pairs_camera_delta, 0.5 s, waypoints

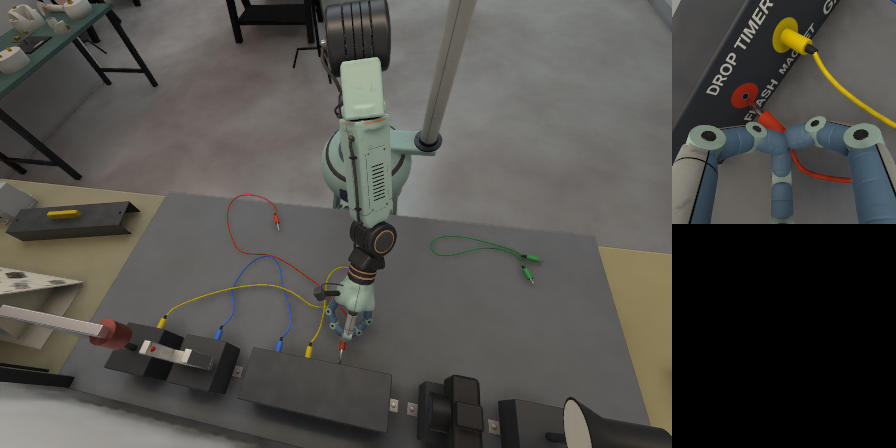R 19 256 684, -23 93 28, 8 -27 96, 0, tips 0 -5 130, 9 3 134, -9 3 134. Base. Camera 753, -9 -54 -84

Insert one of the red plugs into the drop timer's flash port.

position x=-3 y=+11 z=-6 rotation rx=+0.4 ry=+0.3 rz=+0.7 grip=+11 thumb thumb_x=+0 thumb_y=+13 thumb_z=-10 index index_x=-24 index_y=-12 index_z=-23 middle middle_x=+24 middle_y=-11 middle_z=-23 | base forward=+0 left=+0 turn_left=+0.0
